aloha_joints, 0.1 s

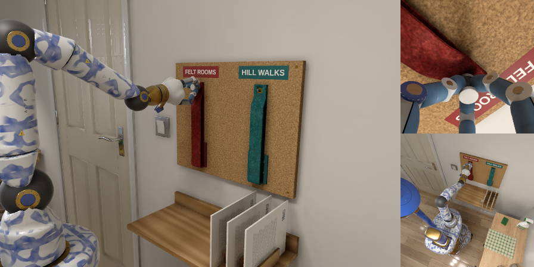R joints 18 -4 11 126 -12 -37 -3, 614 -33 494, 100 1 8, -8 25 96, 7, tips 0 -11 145, 10 6 145, -11 6 145. Torso joints 517. Base. Camera -174 -738 554, 74 64 -21, 65 -76 0
[0.312, -0.076, 0.190, 2.194, -0.213, -0.644, -0.060, 0.05, 0.000, -0.011, 0.145, 0.010, 0.006, 0.145, -0.011, 0.006, 0.145, 0.517, 0.000, 0.000, 0.000]

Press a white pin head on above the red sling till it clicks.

[0.312, -0.080, 0.190, 2.197, -0.213, -0.642, -0.059, 0.00, 0.000, -0.001, 0.140, -0.003, -0.001, 0.138, 0.002, -0.001, 0.138, 0.517, 0.000, 0.000, 0.000]
